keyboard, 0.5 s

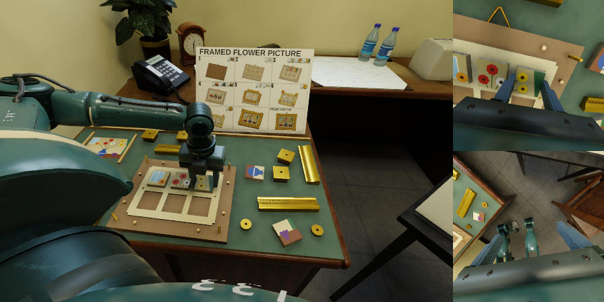R 355 227 79, 0 100 0, 80 0 -61, 110. L -61 480 391, 0 100 0, 99 0 -14, 51. Base. Head 37 43. Camera 1274, 0 68 73, 100 0 0

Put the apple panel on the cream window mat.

L> r10 z15
